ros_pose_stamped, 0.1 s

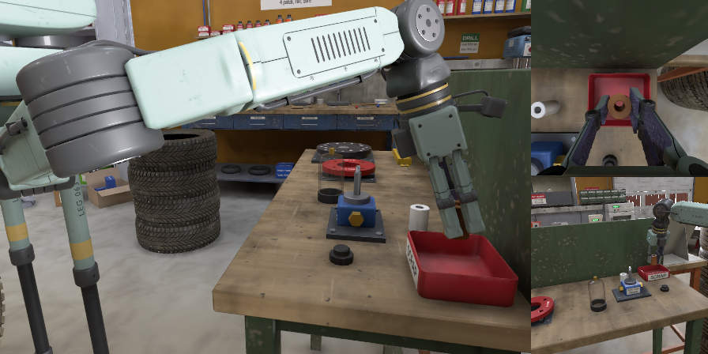R 844 181 973, 34 8 -94, 24 -97 0, 31. Camera 826 -339 1157, -44 86 -27, 89 45 -2
pose: {position: {x: 0.8443, y: 0.1813, z: 0.9728}, orientation: {x: -0.977, y: -0.119, z: -0.175, w: 0.019}}
gripper: {position: 0.0310}

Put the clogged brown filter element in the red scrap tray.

pose: {position: {x: 0.8454, y: 0.1807, z: 0.9692}, orientation: {x: -0.977, y: -0.117, z: -0.178, w: 0.020}}
gripper: {position: 0.0274}
